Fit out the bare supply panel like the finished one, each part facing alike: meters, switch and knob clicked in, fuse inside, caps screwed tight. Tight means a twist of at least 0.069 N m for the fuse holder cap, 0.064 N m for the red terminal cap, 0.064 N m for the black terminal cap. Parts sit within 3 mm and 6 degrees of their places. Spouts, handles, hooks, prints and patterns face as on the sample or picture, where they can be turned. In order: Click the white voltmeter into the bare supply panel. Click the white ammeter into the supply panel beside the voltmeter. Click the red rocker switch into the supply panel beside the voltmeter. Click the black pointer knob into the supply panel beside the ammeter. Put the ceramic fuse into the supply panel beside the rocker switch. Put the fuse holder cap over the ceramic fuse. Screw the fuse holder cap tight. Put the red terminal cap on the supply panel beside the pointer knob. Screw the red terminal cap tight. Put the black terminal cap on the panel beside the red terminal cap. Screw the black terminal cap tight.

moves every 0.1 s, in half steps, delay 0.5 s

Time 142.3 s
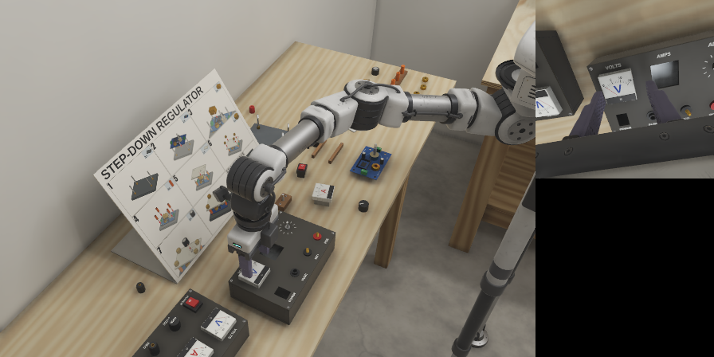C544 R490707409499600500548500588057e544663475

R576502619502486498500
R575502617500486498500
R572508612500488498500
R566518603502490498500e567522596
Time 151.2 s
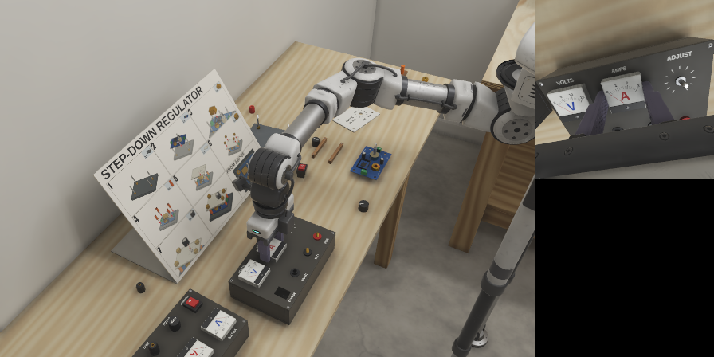C544 R494716416500600500550500587047e545663490

R498498502
R500484500
R500470502
R504462511500498500500
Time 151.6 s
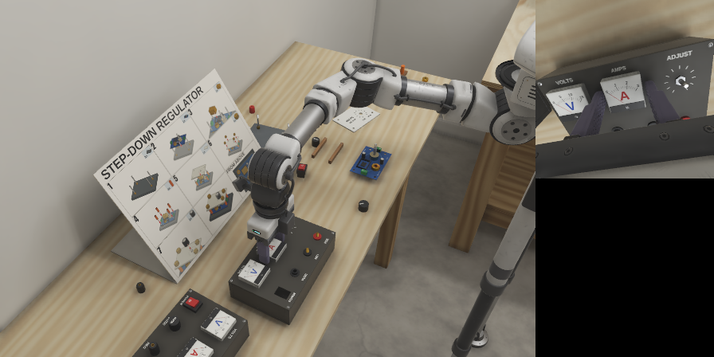C544 R494716416500600500550501587057e545663490

R506464529500496500495
R515474562500494500500
R526486597502492500500
R534494622500490498500
R536498632500488498500
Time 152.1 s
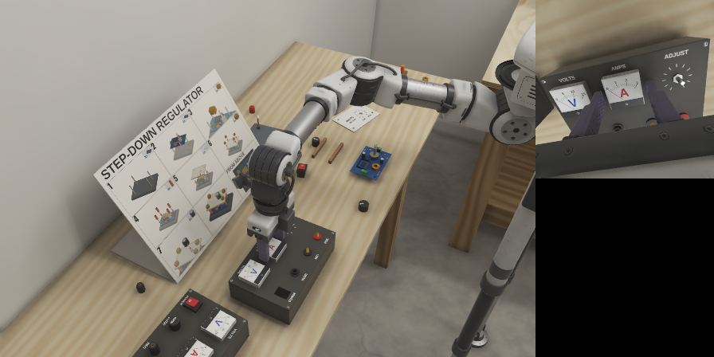C544 R494712417499600500550501587057e546660491

R536502635502486498500
R536502635502484500500
R536502635500486500500
R536502633500486498500
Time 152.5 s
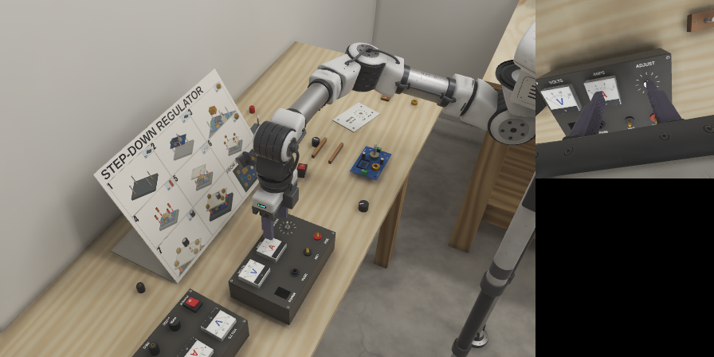C544 R498707432499600500545500589052e551658508

R534510626502486498500
R531520612502488500500
R524538587502492500500
R517552560500494498500
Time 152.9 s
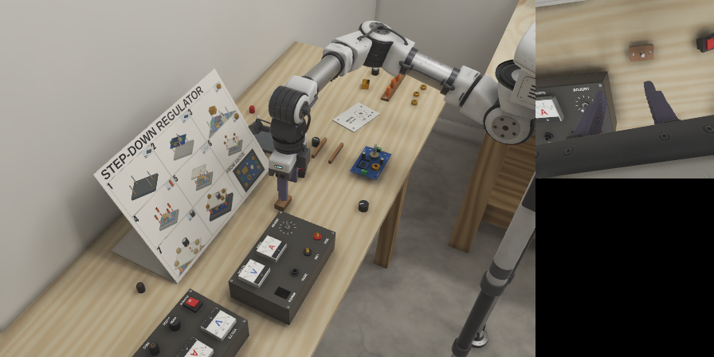C544 R507707463499600500535501594052e564658532

R506552529500496498500
R502542510
R500524502
hold
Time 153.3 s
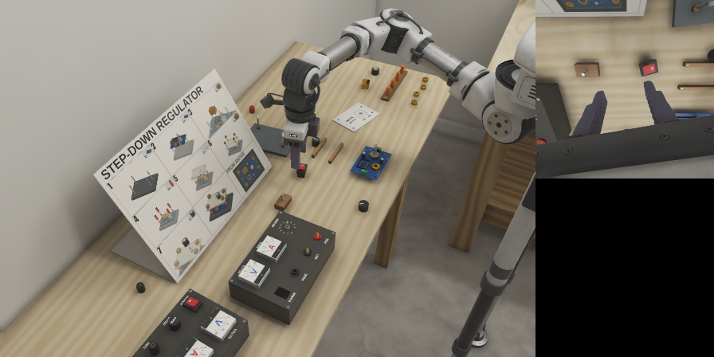C544 R513710485499600500528500596052e578662548

hold
hold
R500514498
R498530500
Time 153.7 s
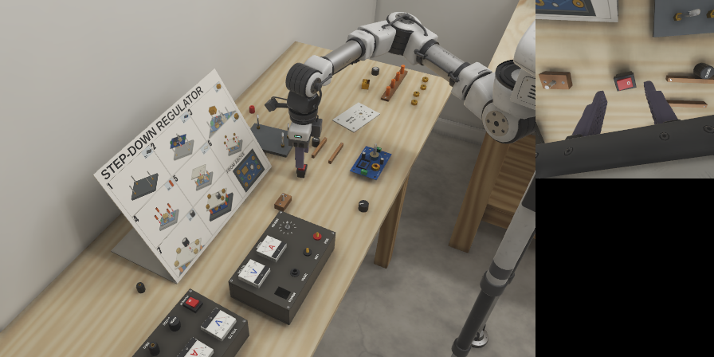C544 R515720490500600500525500597052e581667551

R500538500
R500534500
R500520500
hold
R500500500
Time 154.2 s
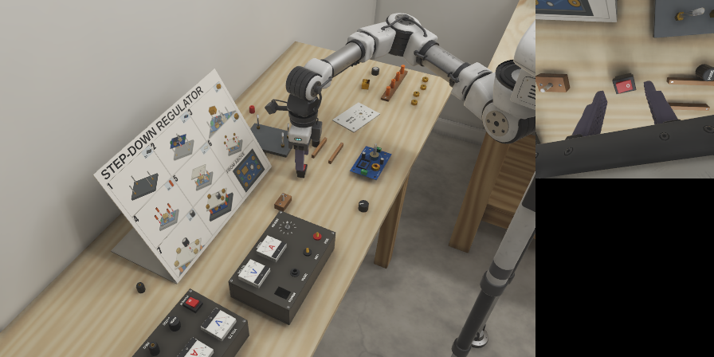C544 R515722490500600500525500597052e580668551

R500500500500498500460
R500500500500498500460
R500500500500500500460
R500500500500500500460
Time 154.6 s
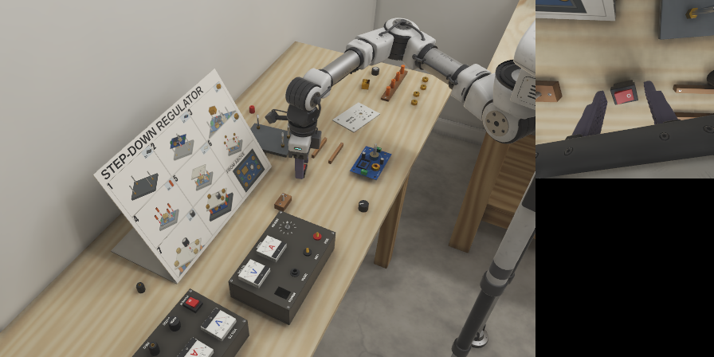C544 R514727490500600500525500597052e580671551

R500500500500500500468
hold
hold
hold
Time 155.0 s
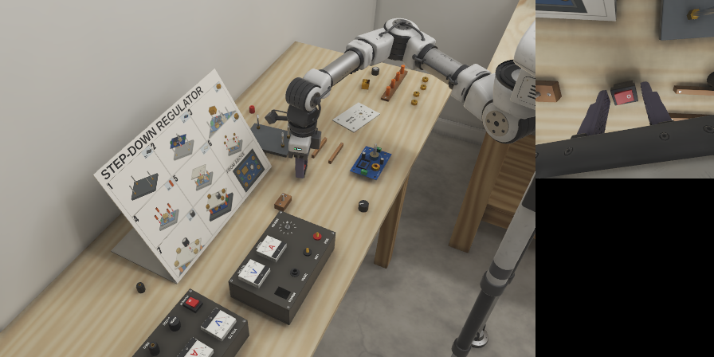C544 R514727490500600500525500597032e580671551

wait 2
R500486500
R500466500
R500438500
R499418496500502500500
R499412484500510500500
R495420464500520500500
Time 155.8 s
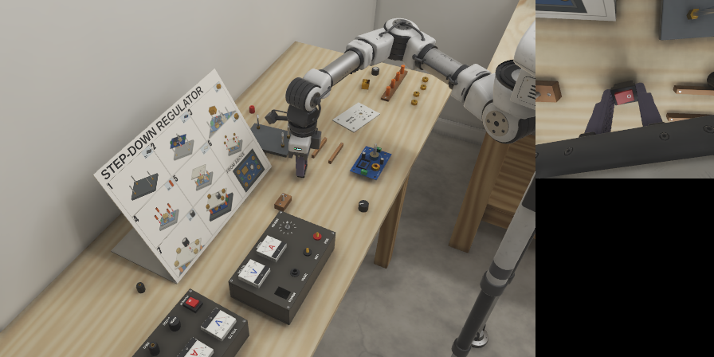C544 R514726490500600500525500597031e580670551

R490440433500532500500
R484460403500542500500
R481482381500552500500
R481494371500558500500
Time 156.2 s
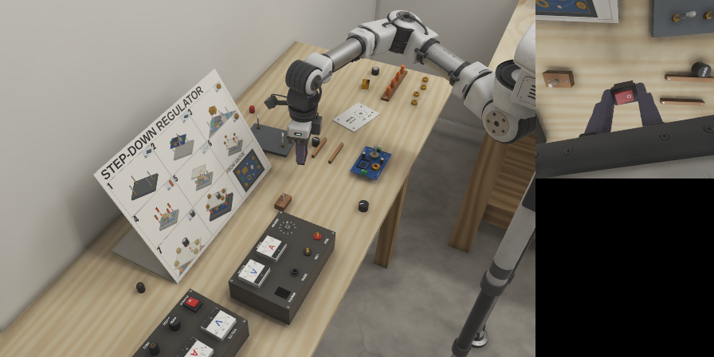C544 R514711489500600500527500596031e580662549

R481500369500564500500
R481500367498570500500
R481500367498572500500
R481500367498574500500
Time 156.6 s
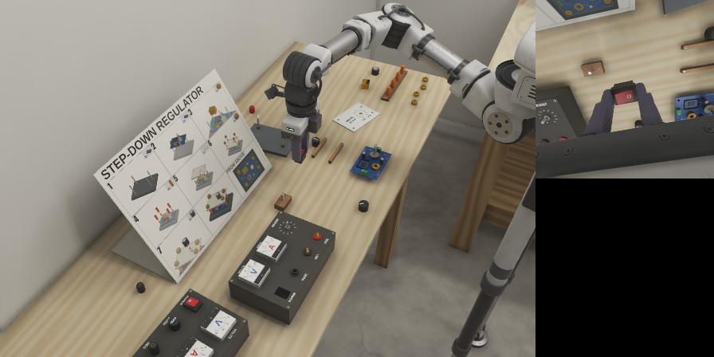C544 R511702467500600500558500581031e570654538

R481500367498574502500
R481500369498572502500
R479500370498570500500
R479500372498568500500
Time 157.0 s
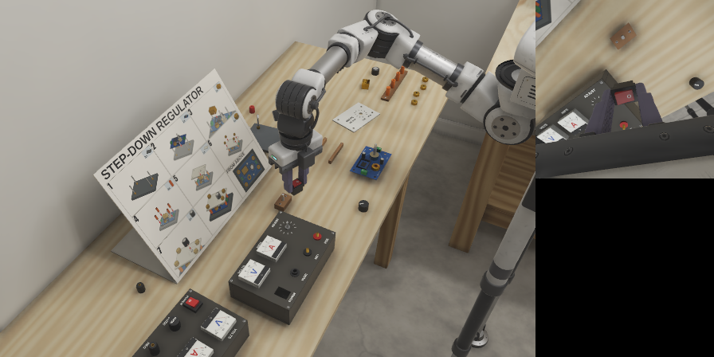C544 R507702443501600500587499549031e557650517

R483506387500562500500
R486510405500554502500
R486520425500546502500
R490530443498538502500
